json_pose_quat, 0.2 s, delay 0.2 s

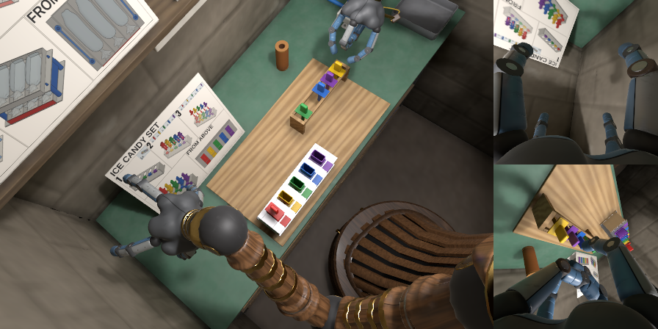R 683 -166 199, -12 60 -79, -15 77 62, 0, tips 0 35 115, 29 0 179, -1 -7 139, -29 0 179. L 566 574 423, 59 40 -71, -80 12 -59, 195, tips 0 110 179, 110 0 179, 0 -110 179, -110 0 179. Base. Camera 271 431 1211, 31 -11 -94, -63 -77 -11
{"right": {"position": [0.683, -0.166, 0.199], "rotation": [0.034, 0.093, -0.941, -0.325], "gripper": 0.000, "thumb": [0.000, 0.035, 0.115], "index": [0.029, 0.000, 0.179], "middle": [-0.001, -0.007, 0.139], "ring": [-0.029, 0.000, 0.179]}, "left": {"position": [0.566, 0.574, 0.423], "rotation": [0.376, -0.659, 0.648, -0.076], "gripper": 0.195, "thumb": [0.000, 0.110, 0.179], "index": [0.110, 0.000, 0.179], "middle": [0.000, -0.110, 0.179], "ring": [-0.110, 0.000, 0.179]}, "base": [0.000, 0.000, 0.000]}

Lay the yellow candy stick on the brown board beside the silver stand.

{"right": {"position": [0.693, -0.183, 0.177], "rotation": [0.033, 0.094, -0.941, -0.324], "thumb": [0.000, 0.034, 0.121], "index": [0.029, 0.000, 0.180], "middle": [0.000, -0.015, 0.127], "ring": [-0.029, 0.001, 0.180]}, "left": {"rotation": [0.375, -0.659, 0.647, -0.076]}}
